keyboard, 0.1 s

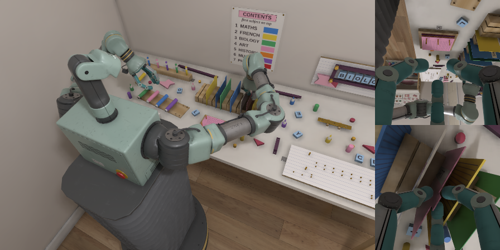R 238 884 901, 11 97 21, 89 0 -46, 15, tips 0 -16 146, 13 8 147, -13 7 146. L -233 724 858, 54 82 -21, -6 29 96, 29, tips 0 23 147, 19 -11 147, -20 -11 147. Base. Camera 996, -8 77 63, 99 10 0

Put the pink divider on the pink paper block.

R> a1 f1 w1 x8
